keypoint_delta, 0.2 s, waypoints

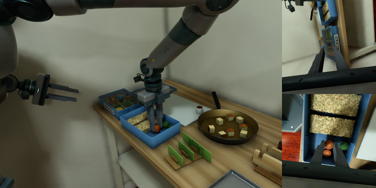R 20 471 714, 0 100 0, 79 0 61, 29. L -338 355 840, 82 45 37, -39 89 -22, 30. Base. Camera 512, -4 41 91, 100 9 0

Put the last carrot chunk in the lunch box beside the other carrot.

R500518499503501504496501498 L500500500500500500500500500 B500500500
